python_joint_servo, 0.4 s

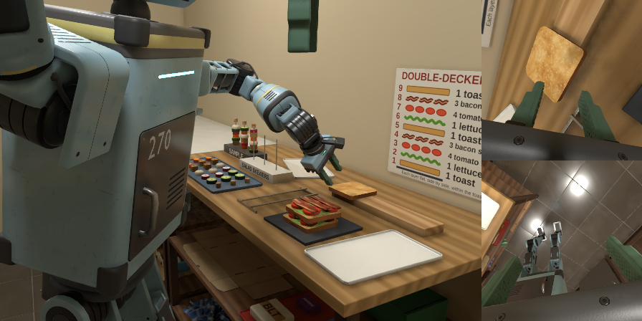R joints -11 141 49 102 -41 92 -135, 359 -240 467, 0 0 -100, 0 -100 0, 110. L joints 96 84 -113 124 32 -73 21, 392 509 95, 44 47 -76, -43 -64 -64, 46. Torso joints 509. Base. Camera 403 -729 457, -23 94 -25, 97 23 0
right.servo_j([-0.198, 2.466, 0.850, 1.787, -0.716, 1.610, -2.357])
right.gripper.move(0.110)
left.servo_j([1.682, 1.469, -1.980, 2.156, 0.553, -1.275, 0.371])
left.gripper.move(0.046)
torso.move(0.509)
base.move(0.000, 0.000, 0.000)

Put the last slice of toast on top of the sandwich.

left.servo_j([1.612, 1.486, -2.028, 2.141, 0.333, -1.163, 0.288])
